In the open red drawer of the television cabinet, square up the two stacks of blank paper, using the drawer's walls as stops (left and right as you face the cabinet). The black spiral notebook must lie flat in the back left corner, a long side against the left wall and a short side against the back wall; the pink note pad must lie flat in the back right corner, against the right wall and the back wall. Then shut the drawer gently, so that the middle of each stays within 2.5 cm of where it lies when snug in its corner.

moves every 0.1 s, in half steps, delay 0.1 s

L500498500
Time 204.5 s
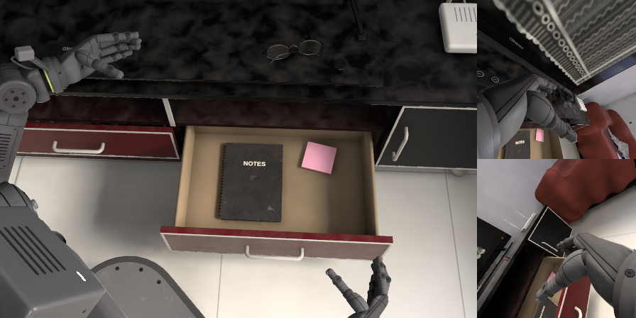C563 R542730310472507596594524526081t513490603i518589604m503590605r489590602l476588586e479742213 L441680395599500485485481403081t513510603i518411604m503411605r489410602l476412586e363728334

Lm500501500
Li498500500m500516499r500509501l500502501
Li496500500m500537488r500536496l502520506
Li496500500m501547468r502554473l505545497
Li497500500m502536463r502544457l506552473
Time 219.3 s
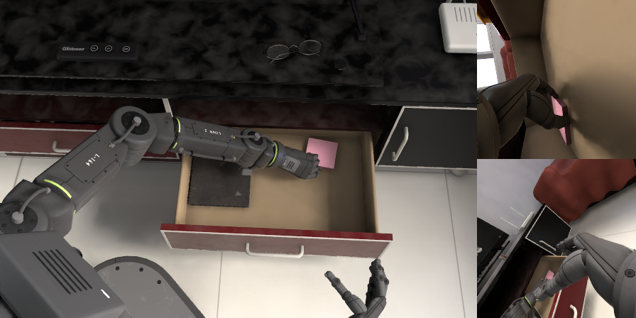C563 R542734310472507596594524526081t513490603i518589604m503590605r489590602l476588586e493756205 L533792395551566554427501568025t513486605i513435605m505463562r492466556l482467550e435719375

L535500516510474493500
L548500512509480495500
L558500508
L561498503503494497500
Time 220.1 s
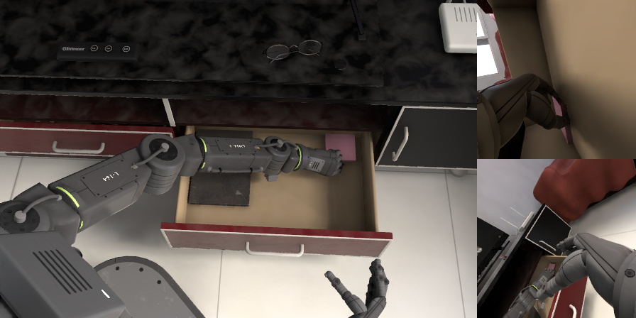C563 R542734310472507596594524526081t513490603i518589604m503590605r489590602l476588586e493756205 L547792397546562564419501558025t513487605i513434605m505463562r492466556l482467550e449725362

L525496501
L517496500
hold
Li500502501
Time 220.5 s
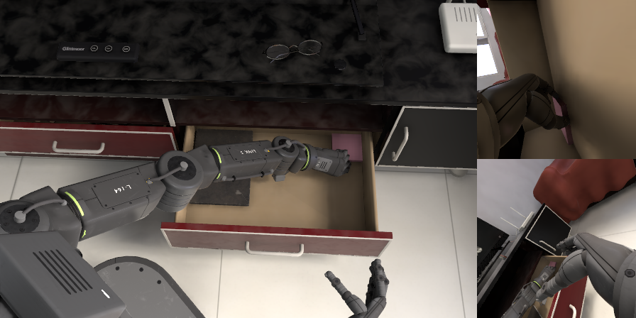C563 R542734310472507596594524526081t513490603i518589604m503590605r489590602l476588586e493756205 L551792397546562564419501558026t513487605i513434605m505463562r492466556l482467550e458725353

hold
Li499502500
Lt499497499
L499498499t499499499i499499499
L494498494t498505500i499492500
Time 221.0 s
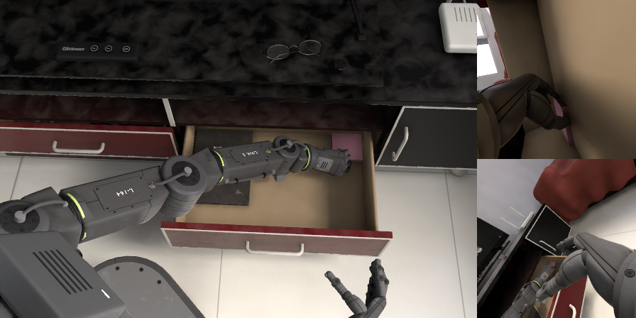C563 R542734310472507596594524526081t513490603i518589604m503590605r489590602l476588586e493756205 L552792397546561564419501558027t513489605i513435606m505463562r492466556l482467550e460725350

L486492488t498512500i499484500
L482474481500498500500t499520499i500481499
L478450474500496500500t500518498i501484498
L477428453499490499500t501511498
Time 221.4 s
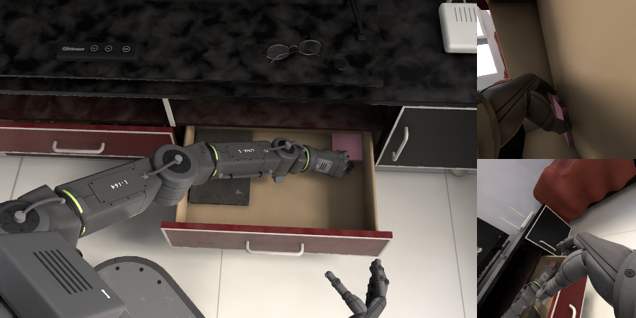C563 R542734310472507596594524526081t513490603i518589604m503590605r489590602l476588586e493755205 L551791396546561564418500558045t511500605i512420606m505463562r492466556l482467550e454724358

L475414430496486498500t501504499
L472402405492482497500t501501500
L471392389489480497500e455460549
L467390376483480497500e467462537
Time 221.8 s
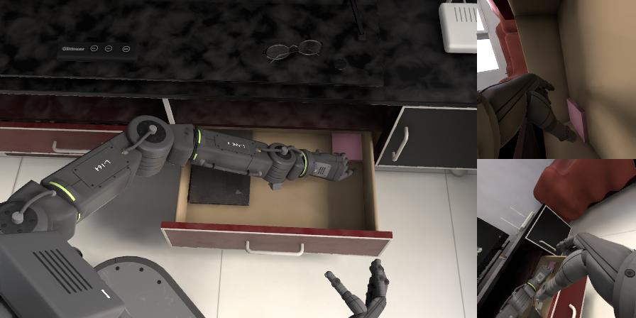C563 R542734310472507596594524526081t513490603i518589604m503590605r489590602l476588586e493755205 L547780388542562566415502552061t513510603i513411604m505463562r492466556l482467550e443719371

L465392368480480497500
L461400363476482498500
L456408359473482498500
L452424352470486498500e507500496
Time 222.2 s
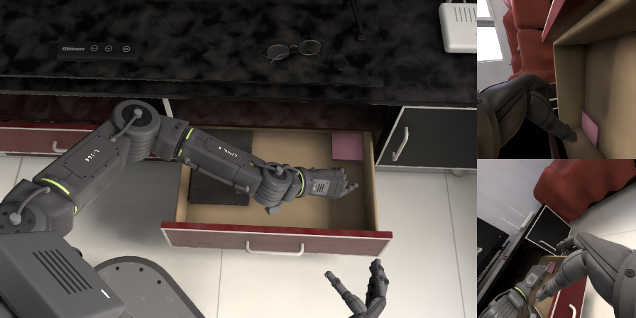C563 R542734310472507596594524526081t513490603i518589604m503590605r489590602l476588586e493755205 L542764369536567565410507542061t513511603i513411604m505463562r492466556l482467550e438714376

L451444348469488497500e513514488
L450478346470492495500e515532478
L454510350473496492500
L463546372479502490500
